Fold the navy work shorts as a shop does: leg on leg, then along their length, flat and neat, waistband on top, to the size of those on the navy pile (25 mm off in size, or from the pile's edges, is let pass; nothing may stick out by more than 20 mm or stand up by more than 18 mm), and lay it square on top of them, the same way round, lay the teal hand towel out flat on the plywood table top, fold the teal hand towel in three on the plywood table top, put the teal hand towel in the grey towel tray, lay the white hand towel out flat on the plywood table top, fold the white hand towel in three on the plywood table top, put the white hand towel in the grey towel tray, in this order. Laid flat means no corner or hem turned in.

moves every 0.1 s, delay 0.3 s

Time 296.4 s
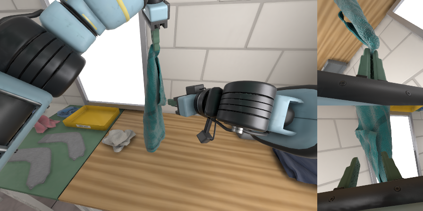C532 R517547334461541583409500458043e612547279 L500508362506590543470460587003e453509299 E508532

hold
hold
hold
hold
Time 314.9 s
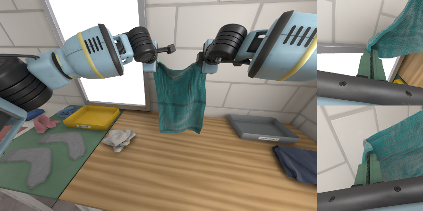C532 R552526383509539592495592461003e600514277 L499526391517539590494592461003e424522306 E508532

R506502525506502498500 L502503526506499500500
R505503525506501499500 L503503525506499500500
R505504525505500499500 L502504525505500499500
R505505525505500499500 L503505525505500499500e518506503
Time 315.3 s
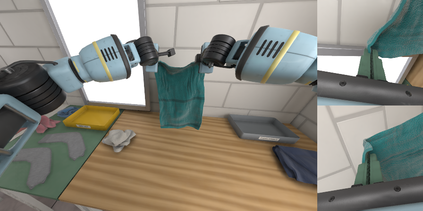C532 R555527394513532594496595469003e595518281 L500527402514531594495595469003e430526308 E508532

R504506525505500499500 L503505525505500499500
R504507524505500499500 L503506524505500500500
R505506524505500499500 L503506524504500500500
R504506519 L502506519503500499500
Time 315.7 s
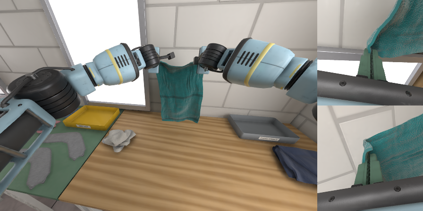C532 R557529405514525596497597476003e588523286 L501529413514524596496597476003e437529309 E508532

R502504513503500500500 L502504513503500499500
R501502506502500500500 L500501506
hold
hold
